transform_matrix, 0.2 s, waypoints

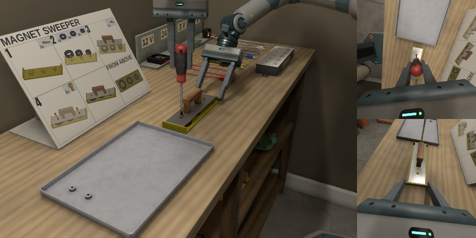R 569 -106 22, 13 69 -71, 98 -19 0, 75. L 602 77 181, 0 0 -100, 99 17 0, 32. Camera 338 875 473, 28 -83 -48, -95 -32 0
right matrix: 0.132 0.982 0.131 0.569 0.696 -0.186 0.693 -0.106 0.706 -0.001 -0.708 0.022; gripper: 0.075
left matrix: -0.165 0.986 -0.002 0.602 0.986 0.165 0.001 0.077 0.001 -0.002 -1.000 0.181; gripper: 0.032

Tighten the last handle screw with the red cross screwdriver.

right matrix: 0.132 0.983 0.130 0.569 0.696 -0.186 0.694 -0.106 0.706 -0.001 -0.709 0.022; gripper: 0.065
left matrix: -0.167 0.986 -0.005 0.602 0.986 0.167 -0.004 0.077 -0.003 -0.006 -1.000 0.178; gripper: 0.001
